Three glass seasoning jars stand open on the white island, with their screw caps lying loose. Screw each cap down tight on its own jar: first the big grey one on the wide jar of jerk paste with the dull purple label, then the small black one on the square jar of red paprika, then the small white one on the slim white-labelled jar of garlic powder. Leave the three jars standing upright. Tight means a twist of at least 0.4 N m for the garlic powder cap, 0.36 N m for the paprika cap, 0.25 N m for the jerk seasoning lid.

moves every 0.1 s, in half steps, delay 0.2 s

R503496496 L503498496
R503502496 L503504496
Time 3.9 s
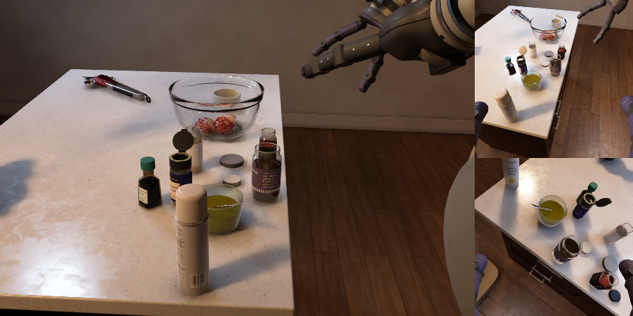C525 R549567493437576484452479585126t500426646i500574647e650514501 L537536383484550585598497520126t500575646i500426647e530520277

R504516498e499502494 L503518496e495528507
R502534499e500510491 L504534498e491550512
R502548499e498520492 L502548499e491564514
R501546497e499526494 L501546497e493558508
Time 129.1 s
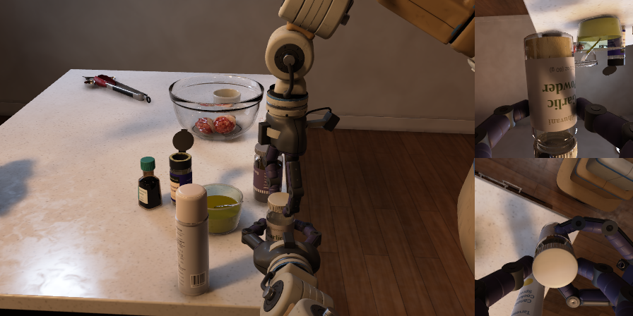C525 R518603427500600501530501405036t500475645i500527646e545514470 L518614426499515599400497500037t500526645i500473646e548604309

R504500498500522500500
R504500498500522500500
R504500498500524500500
R504498498500524500500
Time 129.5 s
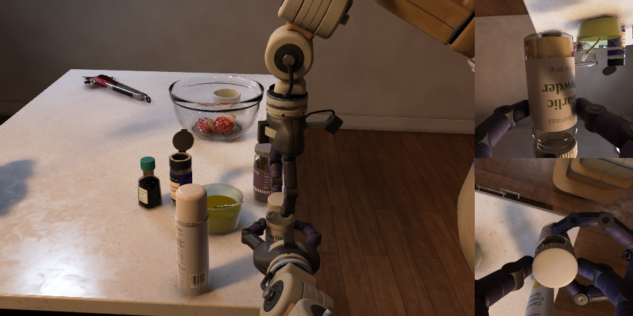C525 R518603427500600501515501401036t500475645i500527646e545514470 L518614426499515599400497500037t500526645i500473646e548604309

R504500498500524500500
R504500498500522500500
R502500499500522500500
R502500499500522500500
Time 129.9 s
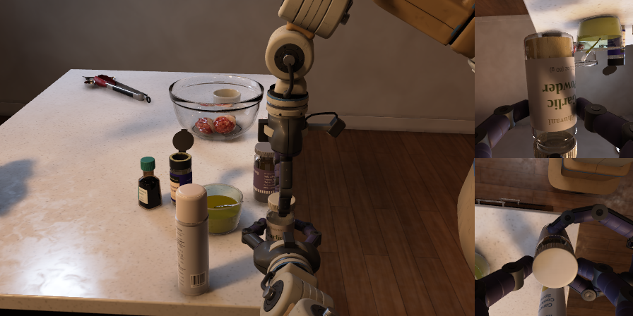C525 R518603427500600501501501400036t500475645i500527646e544515470 L518614426499514599400497500037t500526645i500473646e548604309

R503500496500522500500
R503498496500524500500
R504500498500524500500
R504500498498524501500
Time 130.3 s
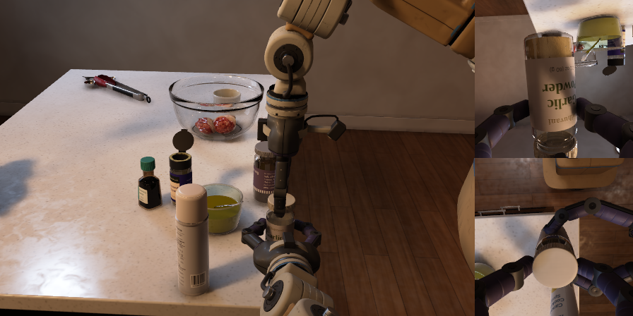C525 R518603427500600501483501401036t500475645i500527646e544516470 L518614426499515599400497500037t500526645i500473646e548604309

R504500498498522501500
R502500499500522500500
R502500499500522500500
R503498496500522500500
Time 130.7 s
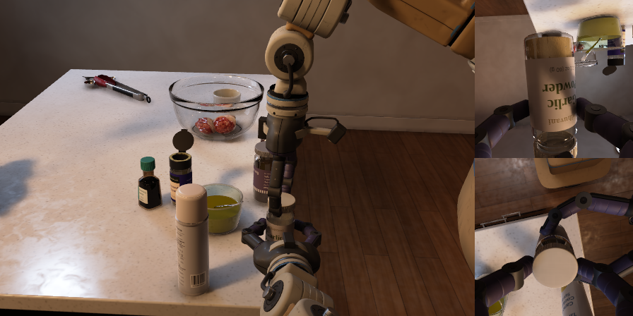C525 R518603427500600500467500406036t500475645i500527646e544517471 L518614426499515599400497500037t500526645i500473646e548604309

R503500496500524500500
R504500498500522500500
R504500498500522500500
R504500498500522500500
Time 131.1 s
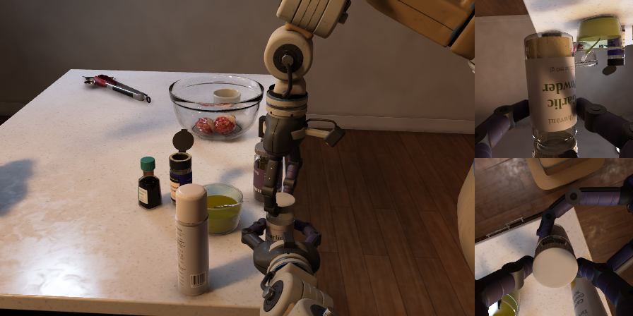C525 R518603427500600501452501412035t500475645i500527646e543517471 L518614426499515599400497500037t500526645i500473646e548604309

R502500499500524500500
R501498497500522500500
R503498496500514500500
hold
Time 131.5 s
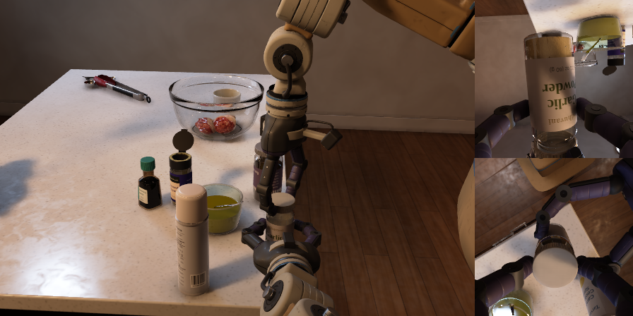C525 R518603427501600501439501421036t500475645i500527646e543518471 L518614426499514599400497500037t500526645i500473646e548604309

R504500498
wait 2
R502500499500510500500
R502500499500518500500
R504498498500522500500
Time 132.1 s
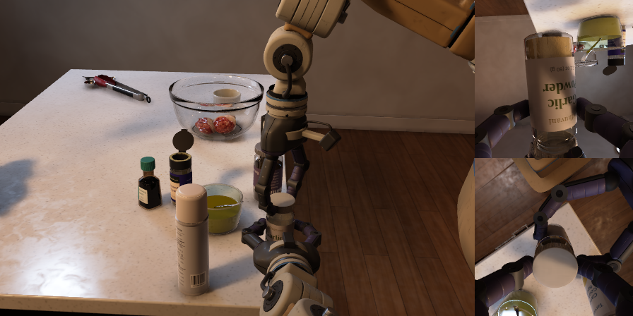C525 R518603427501600501436501423035t500475645i500527646e543518471 L518614426500514599400497500037t500526645i500473646e548604309

R504498498500524500500
R504500498500524500500
R502500499498524501500
R502500499501524502500
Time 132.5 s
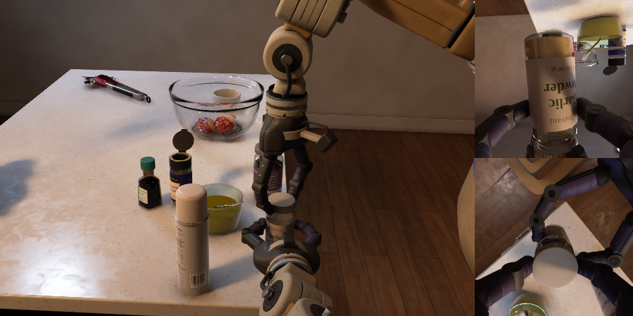C525 R518603427501600501426501433035t500475645i500527646e543519471 L518614426500514599400497500037t500527646i500473646e548604309

R504500498501524502500
R503498496500518500500 Li500546475
R504498498500514500500
R502500499500510500500
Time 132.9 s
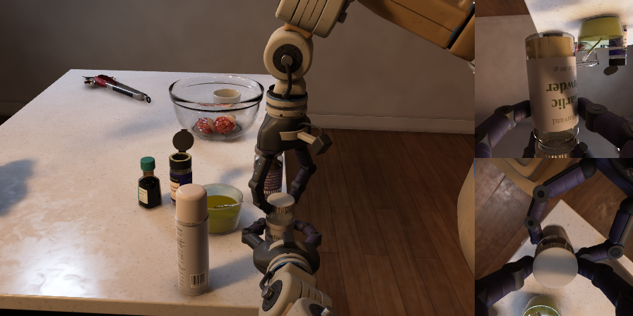C525 R518603427500600501417501445035t500475645i500527646e542520471 L518614426500515599400497501037t500527646i500474645e548604309

R502502499500510500500 Li500545476
R502500499500510500500
R504498498500510500500
R504500498500512500500
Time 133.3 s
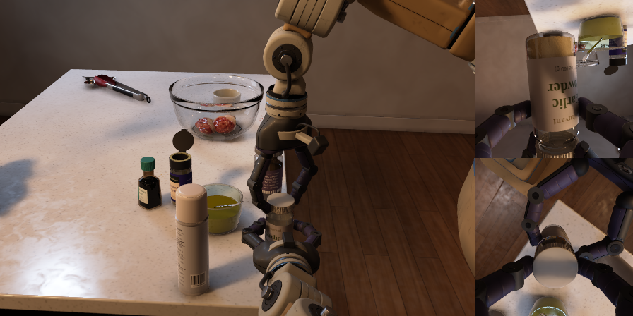C525 R518603427501600500413501450035t500475645i500527646e542520472 L518614426500515599400497501037t500528646i500475644e548604309

R504500500500512500500
R503500501500510500500
R502498499500510500500
R504500498500510500500
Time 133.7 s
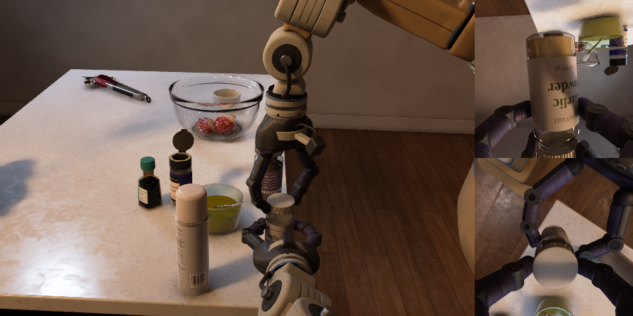C525 R518603427501600500411501455035t500475645i500527646e542520472 L518614426501515599400497501037t500528646i500475644e548604309

R504500498501512502500 Li500544478
R504500498501512502500
R502498499500512500500
R504498498500500500500 L504498498500500500500
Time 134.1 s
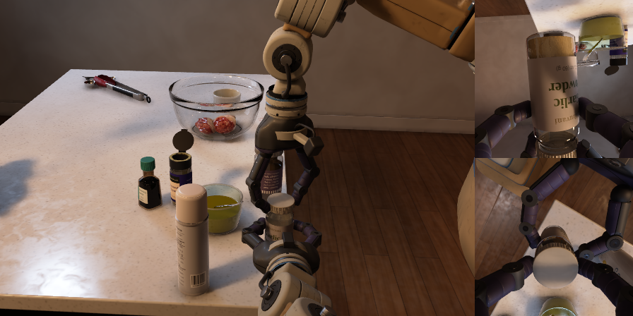C525 R518603427501600500409500459035t500475645i500527646e542521472 L518614426501515599400497501037t500528646i500475644e548604309

hold
R502498499
hold
L502496499
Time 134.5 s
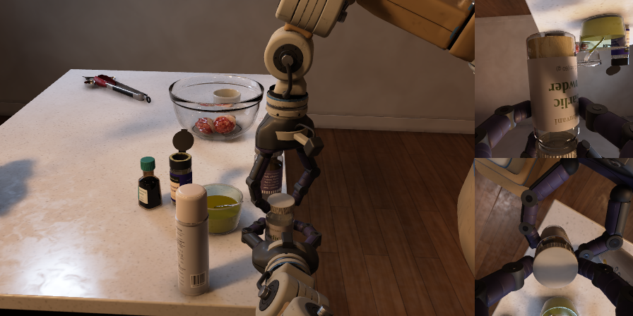C525 R518603427500600500408500460035t500475645i500527646e542521472 L518614426502515599400497503037t500528646i500475644e547603310

Rt500526489i500460480
Rt500510497i500483495 Lt500464483
Rt500499500i500501500
Rt500497500i500503500
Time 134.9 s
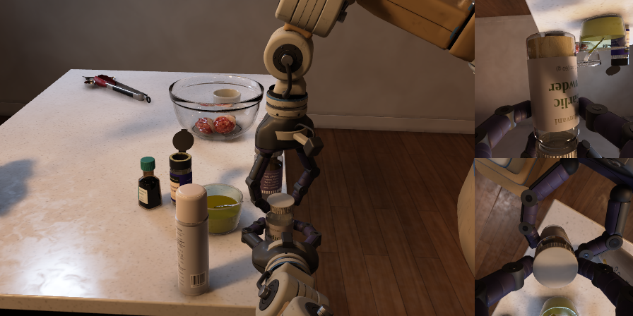C525 R518603427500600500408500460035t500475645i500527646e542521472 L518614426502515599400497502037t500528646i500475644e547603310

R504498498t500496500i500504500
Rt500489500i500510500
Rt500488500i500508500
Rt500493501
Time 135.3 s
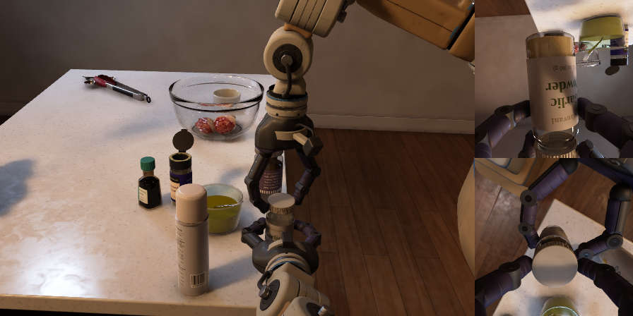C525 R518603427500600500408500461042t500471645i500530646e542521472 L518614426501515599400497502037t500527646i500474645e548604310

Li500546476
hold
R504496498500496500500t500501500
R504496498500480500500e503486494
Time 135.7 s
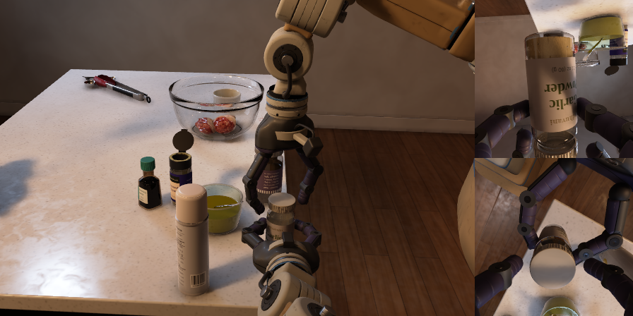C525 R518603427500600500408500461060t500461646i500537646e542521472 L518614426501515599400497501037t500527646i500473646e548604310

R502498499500456500500e510468490
R502498499500426500500e513462486
R504498498500402500500
R504498498498390501500
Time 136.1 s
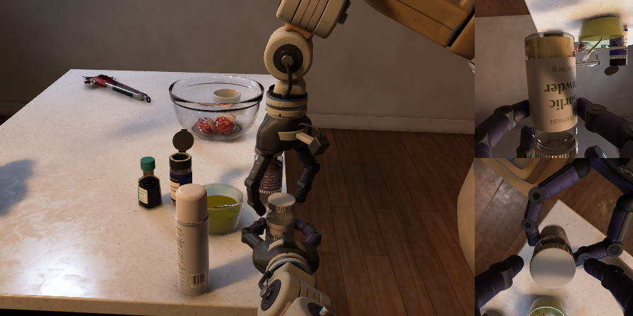C525 R518603427500600500418500443059t500462646i500538646e543518471 L518614426501515599400497501037t500527646i500473646e548604310

R502498499498388501500e505488493
R502498499500388500500
R504496498500388500500
R504496498500386500500
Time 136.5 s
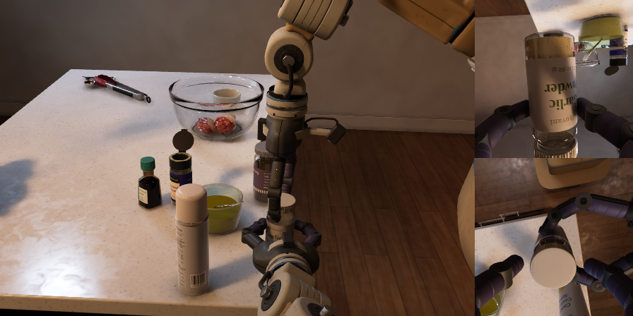C525 R518603427500600499481500402059t500462646i500538646e545513470 L518614426501515599400497501037t500527646i500473646e548604310

R502498499500386500500
R502498499500388500500
R502498499498388501500
R504498498498386501500
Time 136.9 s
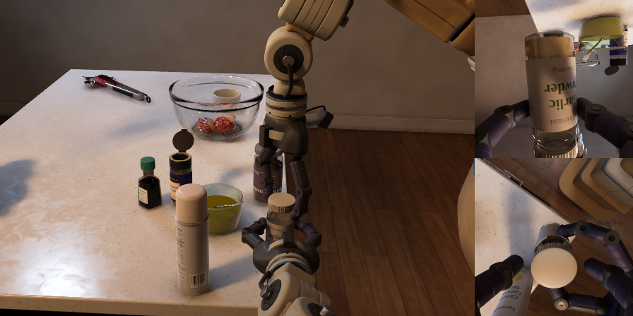C525 R518603427501600500557499418059t500462646i500538646e546511469 L518614426501515599400497501037t500527646i500473646e548604310

R504498498501386502500
R504498498501388502500e505484484
R502498499500386500500
R502496499500388500500
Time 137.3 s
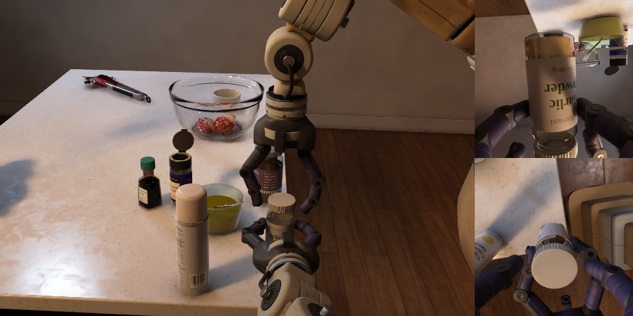C525 R518604427500600500599500484059t500462646i500538646e547509468 L518614426501515599400497501037t500527646i500473646e548604310

R502498499500384500500
R504498498499388503500e502498499
R502498499497386506500
R504500500491388514500
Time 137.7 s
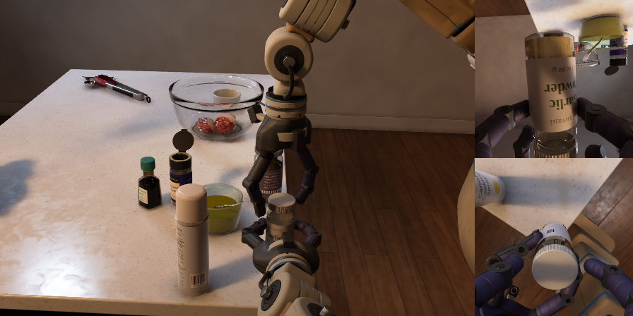C525 R518604427501600500580499560059t500462646i500538646e548506465 L518614426501515599400497501037t500527646i500473646e548604310

R505502502487392523500e516508555
R506504503485396535500e519528585
R506506503484398543500
R506506503486398551500e534548600
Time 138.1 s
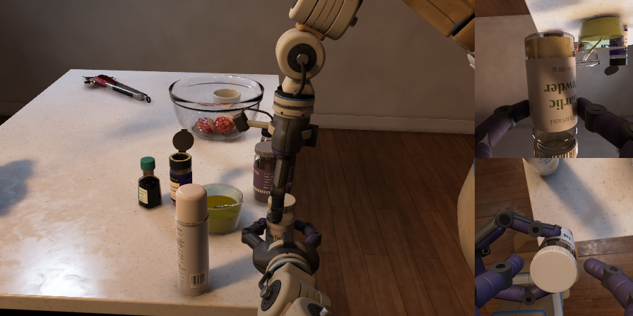C525 R518604427491599491516510598059t500462646i500538646e551506471 L518614426501515599400497501037t500527646i500473646e548604310

R506506503493406554500e535566599
R506504503496420552500
R505504502500440541500
R504500498502466524500 L503496496
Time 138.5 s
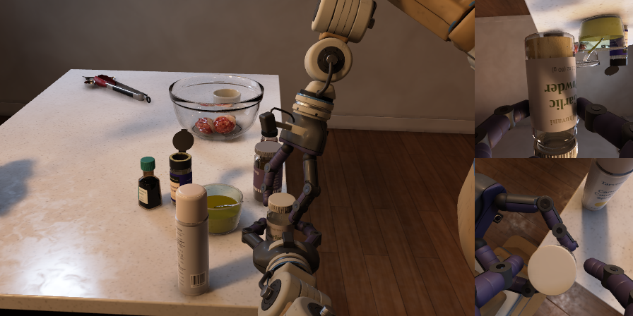C525 R518606427470591470446510583059t500462646i500538646e557515491 L518614426501515599400497501037t500527646i500473646e548604310

hold
hold
hold
R504498500t500505500i500495500
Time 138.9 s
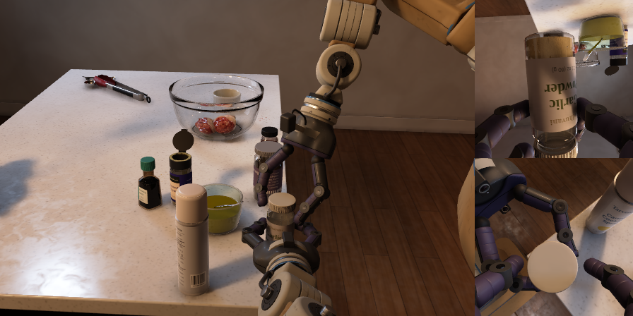C525 R518606427464586464429500570059t500462646i500538646e561522499 L518614426501515599400497501037t500527646i500473646e548604309

R506496499
Rt500505500i500495500
Rt500505500i500495500
Rt500505500i500495500
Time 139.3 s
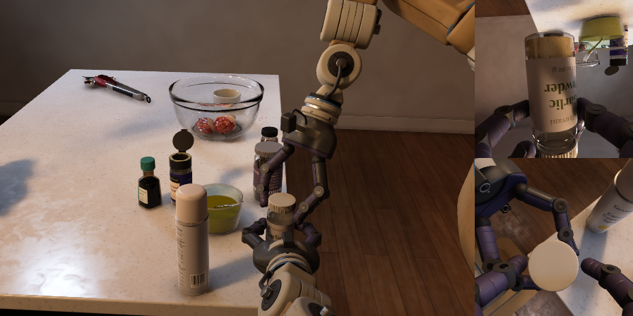C525 R519606428464586464429500571051t500466646i500534646e561522499 L518614426501515599400497501037t500527646i500473646e548604309

Rt500505500i500495500
Rt500505500i500495500
R504498498t500505500i500495500
Rt500501500i500495500
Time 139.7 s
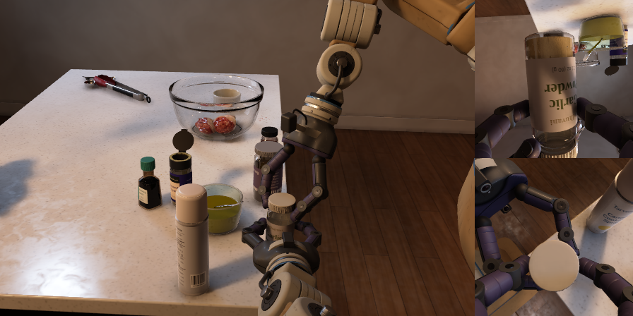C525 R519606427464586464429500570040t500472646i500529647e561522499 L518614426501515599400497501037t500527646i500473646e548604309

Rt500512496i500482494
Rt500525490i500465484
Rt500534483i500454473
Ri500455475
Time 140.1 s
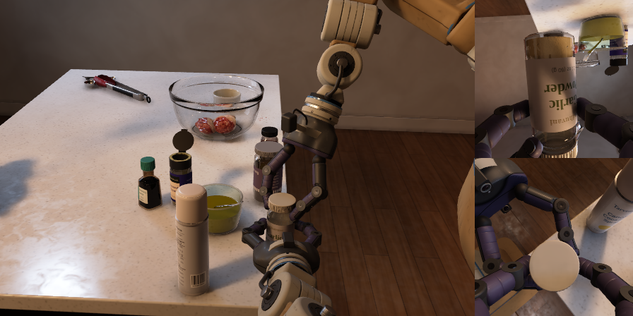C525 R519606427464586464429500571035t500474646i500526646e561522499 L518614426501515599400497501037t500526646i500473646e548604309

Rt500532484i500454474
Rt500531485
hold
Lt500473489i500537485
Lt500490497i500514497
Lt500501500i500499500
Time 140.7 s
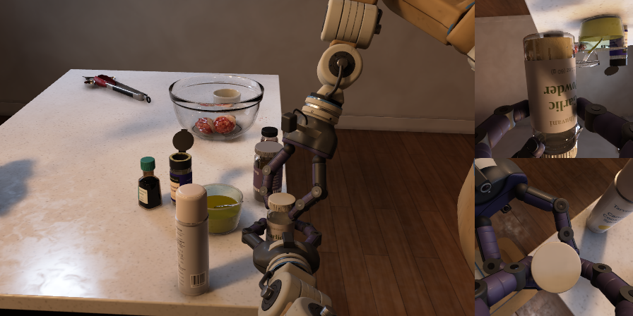C525 R519606427464586464429500571032t500477645i500525646e561522499 L518614426501515599400497501037t500526646i500473646e548604309

Lt500503500i500498500
Lt500505500i500496500
Lt500515500i500487500
Lt500513500i500485499
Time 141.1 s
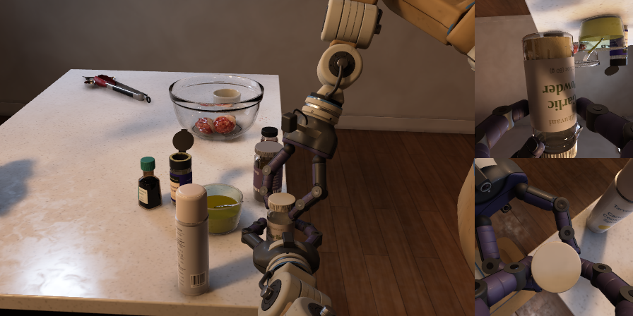C525 R519606427464586464429500570032t500477645i500525646e561522499 L518614426501515599400497501042t500529646i500470646e548604309

Li500491500
Lt500502500i500498500
hold
R502494499
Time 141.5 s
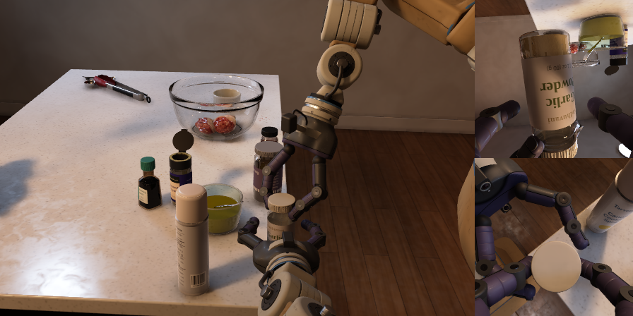C525 R519606427464586464429500570032t500477645i500525646e561522499 L518614426501515599400497501068t500542646i500457646e548604309

R501488506498500501500
R502480517
R501464536
R501448552
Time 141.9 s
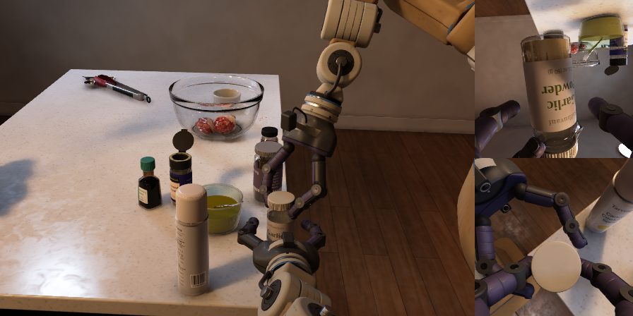C525 R519605428464586463429501571032t500477645i500525646e562522500 L518614426501515599400497501067t500542646i500458646e548604309

R497436570501502502500
R494432581501506502500
R481436587500514500500
R472444590502520499500
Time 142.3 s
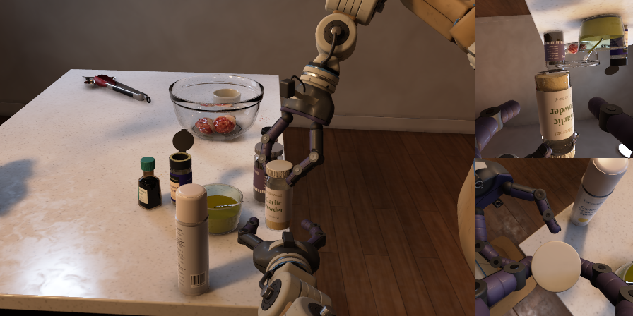C525 R518595441463585463430500571032t500477645i500525646e574523508 L518614426501515599400497501067t500542646i500458646e548604309

R463454591502528499500
R459460593502532499500 L501498497501500497500
R456466594502536499500
R455472597503536501500 L504496498501500497500
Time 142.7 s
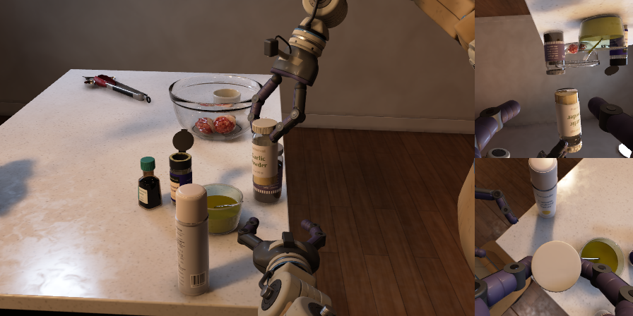C525 R512585460458585469441501581032t500477645i500525646e585525513 L518614426501515599400497501067t500542646i500458646e548604309

R455480597503538501500 L504496498501500497500
R455486597503538501500
R452490596503538501500 L503498496499500498500
R451494599503538501500
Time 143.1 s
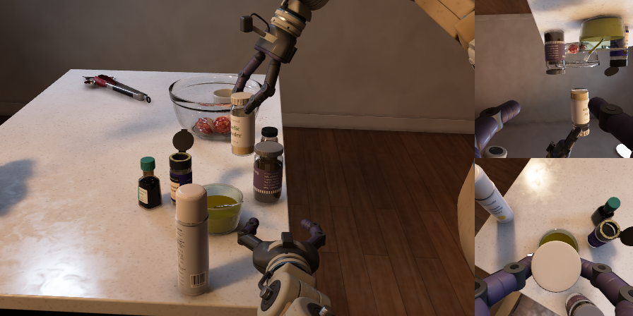C525 R502580480452585480463501593032t500477645i500525646e586525513 L518614426501514599400500501067t500542646i500458646e548604310

R453496598503538501500e472486486
R453496598503538501500e467484481
R451494599503538501500e458484477
R453496598503538501500
